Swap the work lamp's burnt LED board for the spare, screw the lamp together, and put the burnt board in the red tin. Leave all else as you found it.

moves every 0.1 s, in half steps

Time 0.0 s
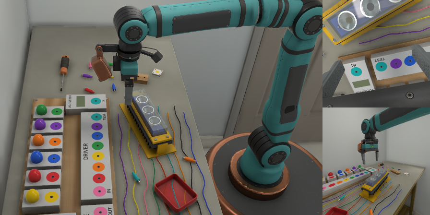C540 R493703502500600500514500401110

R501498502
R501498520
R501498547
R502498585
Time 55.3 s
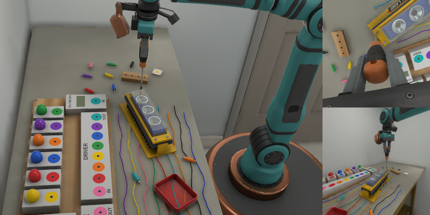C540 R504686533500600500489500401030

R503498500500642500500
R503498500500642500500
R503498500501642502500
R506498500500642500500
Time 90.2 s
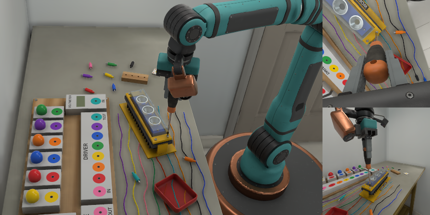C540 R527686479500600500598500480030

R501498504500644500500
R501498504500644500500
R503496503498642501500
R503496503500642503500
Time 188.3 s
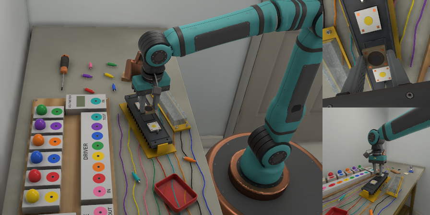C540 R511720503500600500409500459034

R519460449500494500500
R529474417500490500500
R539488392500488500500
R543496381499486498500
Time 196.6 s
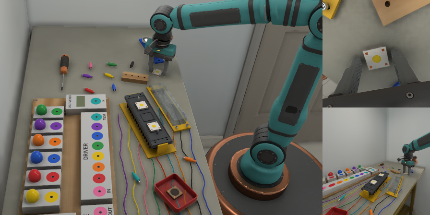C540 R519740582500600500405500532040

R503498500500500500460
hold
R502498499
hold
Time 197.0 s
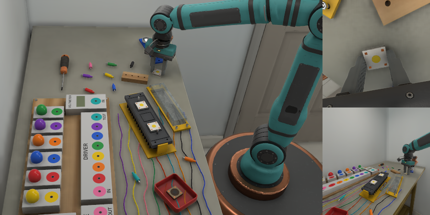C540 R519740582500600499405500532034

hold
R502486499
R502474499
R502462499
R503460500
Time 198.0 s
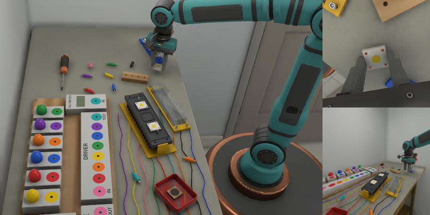C540 R519734582500600499405500532034

hold
R502474499
R500448497500498500500
R501420489500496500500
R499408474500492500500
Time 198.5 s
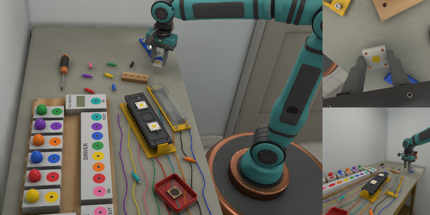C540 R519727581500600500405500531034

R494416441500484500500
R491434410500476500500
R489462383500468500500
R488482367500464500500
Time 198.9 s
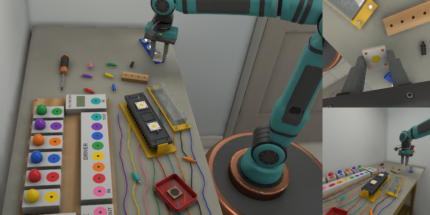C540 R518716569500600500402500519034

R488496360500462500500
R486500359498462501500
R486502359497462500500
R486502359497462500500
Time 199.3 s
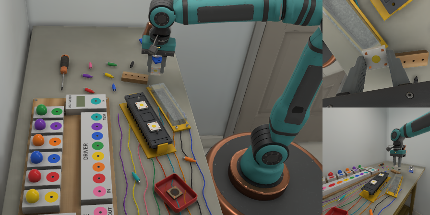C540 R515715546500600501400500497034

R486502359497462500500
R486500359498462501500
R486500359498462501500
R486504361498464501500
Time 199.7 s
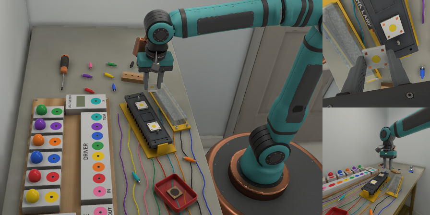C540 R513715522500600501403500475034

R488522379497468500500
R491540404497474500500
R494552441
R498554473
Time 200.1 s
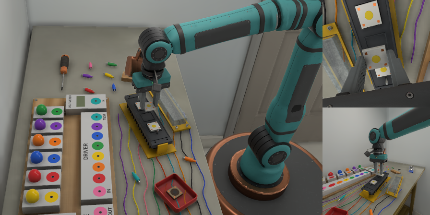C540 R511721505500600500408500460034

R501538492
hold
hold
hold
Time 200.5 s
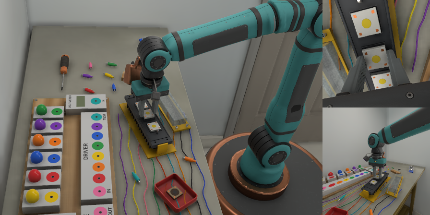C540 R511726503500600500409500459034

hold
hold
hold
R503498503
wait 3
R501502502500498500500
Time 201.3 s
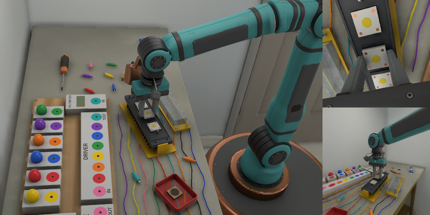C540 R511726504500600500409500460034

R501508502500496500500
R501512502
R503514500500496500500
hold
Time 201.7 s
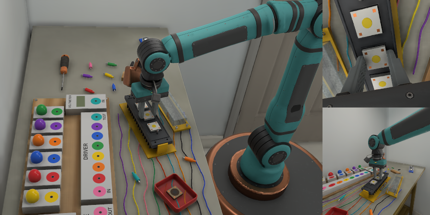C540 R511728504500600500409500458034

hold
hold
R501500502500500500512
hold
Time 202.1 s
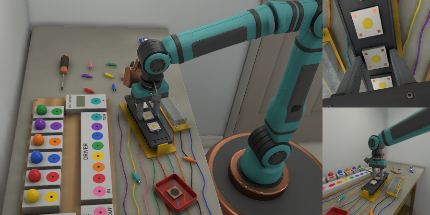C540 R511728504500600500410500457045

hold
hold
R501494502
R501472502
R501446504
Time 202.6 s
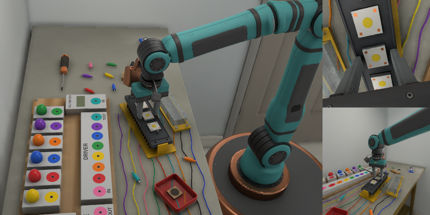C540 R511727504500600500410500457046

R502424524
R503422553500500500512
R503444590
R503474616
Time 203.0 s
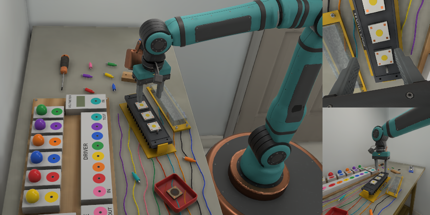C540 R511715513500600500410500457058

R503496632
R503504638
R504504639
R504506639501502502500
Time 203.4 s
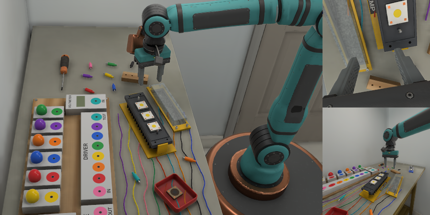C540 R511716536500600499410500457058

R505508641
R504508639
R505508641
R502506641
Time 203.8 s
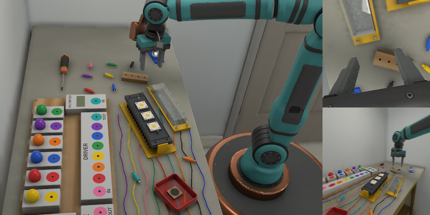C540 R511717559500600499409499458058

R502506641
R502506641
R504508639
R504508639
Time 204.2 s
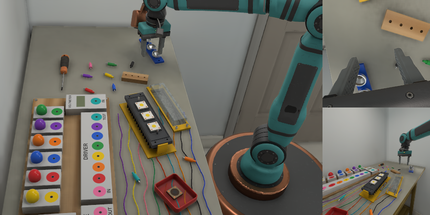C540 R511719583500600499409499458058

R504508639503502500500
R502506641
R504506639
R503506635
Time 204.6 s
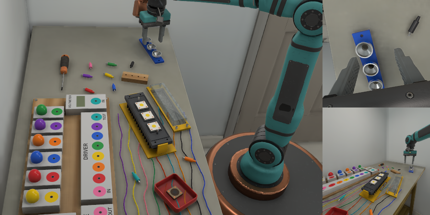C540 R512720606500600499409499459058

R503504614
R504504587
R502502551
hold
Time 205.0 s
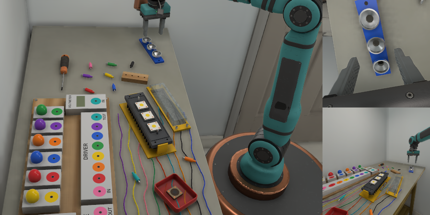C540 R512721620500600499409500459058

hold
hold
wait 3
R502496496
hold
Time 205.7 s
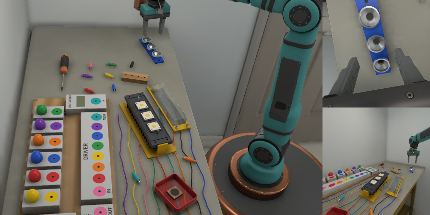C540 R512721621500600500409500459058

hold
hold
hold
R503526497
R503556497
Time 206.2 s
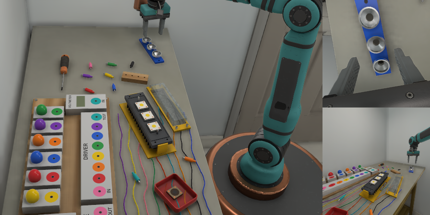C540 R512723620500600500409500459058

R503586497
R502594499
R503582497
R503562497
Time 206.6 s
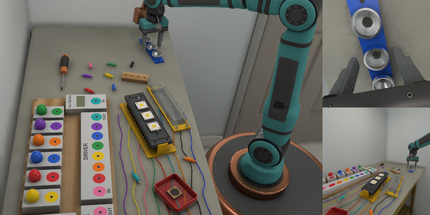C540 R512738620500600500409500459058

R502532499
hold
R502500499
R503498500500500500460
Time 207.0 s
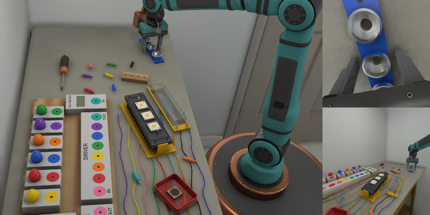C540 R512741620500600500409500459058

R502498499500500500460
R502498499500500500460
R502496499500500500460
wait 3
R502490499
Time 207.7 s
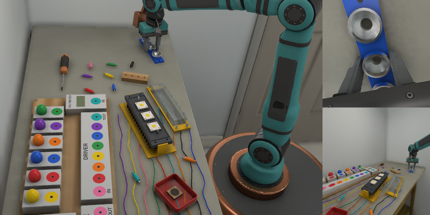C540 R512741620500600500409500459040

R502482499
R503472497
R503468497
R503474497
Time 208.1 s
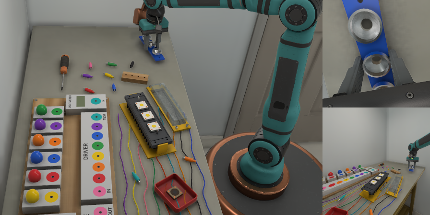C540 R512737620500600500409500459040

R502484499
hold
hold
hold
R502472499
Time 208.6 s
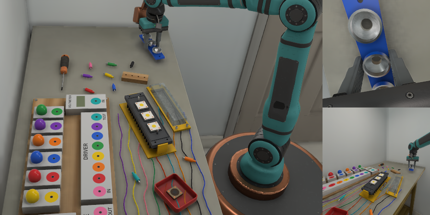C540 R512736620500600500409500459040

R502446499
R502416496
R504404489
R503414461
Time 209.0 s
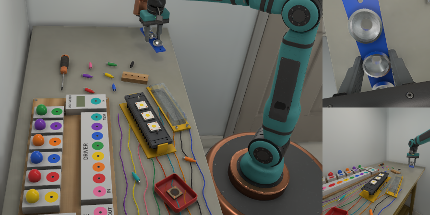C540 R512725620500600500409500459040

R501434428
R500460397500502500500
R500480381
R501492375
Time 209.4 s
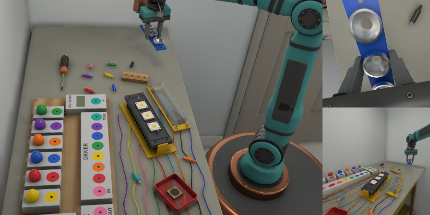C540 R512717606500600500409500460040

R501498372
R501500372
R500498371
R501498372
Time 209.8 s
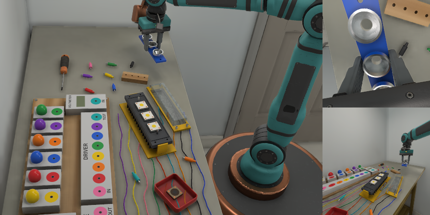C540 R512717587500600500409500460040

R502498371498502501500
R502498371
R500498371
R500498371
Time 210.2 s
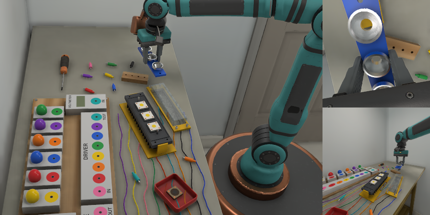C540 R512717563500600500408500460040

R500500371
R501500372
R501500372499502498500
R499498374
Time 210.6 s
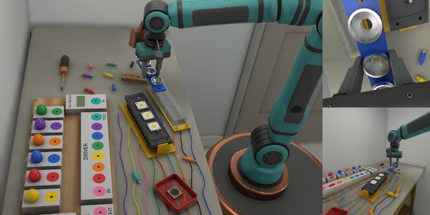C540 R511717542500600501408500461040

R498498372
R498498372
R501500372
R501502375498502501500
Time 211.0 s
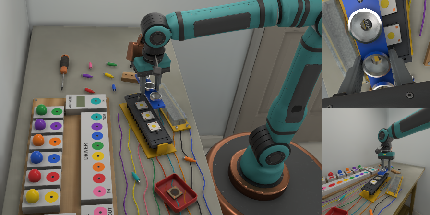C540 R511717521500600501408501461040

R500506384
R499516413
R500528448
R502524477
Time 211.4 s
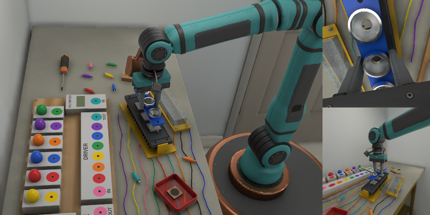C540 R511720504500600501408500462040

R502514493
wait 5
R501498502
hold
hold
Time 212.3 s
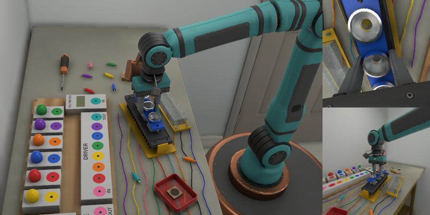C540 R511722504500600500408500462040

R501502504500496500500
R501508504500494500500
R501514504500494500500
R501518502
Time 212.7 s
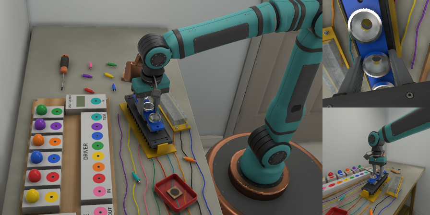C540 R511724504500600500409500459040

R502520499
R502522499
R502524499
hold
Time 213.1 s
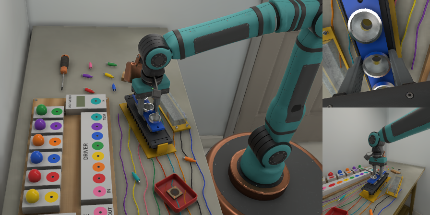C540 R511724504499600500409500459040

hold
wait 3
R503508500
R502498499
R502494499
